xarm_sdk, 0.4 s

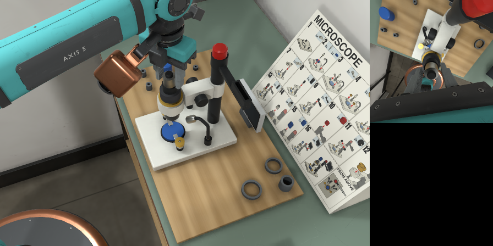R 528 268 252, 0 -1 -100, 77 -64 0, 42. Camera 488 -284 864, 8 57 -82, 99 -14 -1
arm.set_servo_cartesian([528.3, 268.1, 252.5, 179.8, 0.3, 50.0])
arm.set_gripper_position(325)

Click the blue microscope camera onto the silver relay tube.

arm.set_servo_cartesian([529.0, 281.7, 281.3, 179.9, 0.4, 51.0])
arm.set_gripper_position(525)
